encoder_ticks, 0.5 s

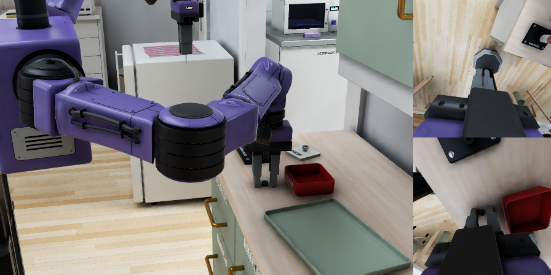R joints 84 59 94 113 -58 -109 15, 465 -226 12, 0 0 -100, 96 -27 0, 23. L joints 153 41 52 114 -14 -101 86, 403 157 216, 0 0 -100, 0 -100 0, 5. Torso joints 773. Base. Camera 90 -1077 467, 26 89 -36, 96 -29 -2
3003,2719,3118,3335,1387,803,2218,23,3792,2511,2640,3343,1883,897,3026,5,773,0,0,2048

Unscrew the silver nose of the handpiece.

3076,2712,3122,3331,1481,737,2286,39,3792,2513,2640,3345,1881,898,3026,0,774,0,0,2048
